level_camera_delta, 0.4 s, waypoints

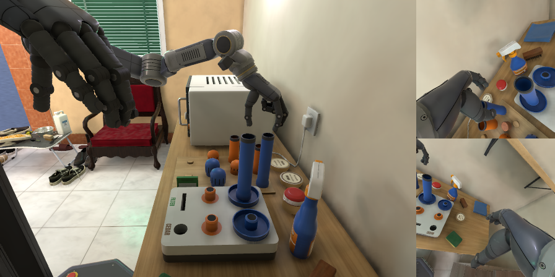R -146 76 249, 0 100 0, 97 0 -25, 96, tips 15 -12 123, 21 106 124, 4 106 125, -13 107 122, -28 104 102. L 153 231 587, 0 100 0, -91 0 40, 57, tips 15 -11 125, 24 -83 126, 7 -83 125, -10 -40 65, -22 -39 58. Base. Camera 488, 0 43 90, 100 0 0

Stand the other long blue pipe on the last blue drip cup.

R500500500t500500500r500500500 L534531550500500500499t500500500i500500500m500500501r500500501l500500501 B500500500
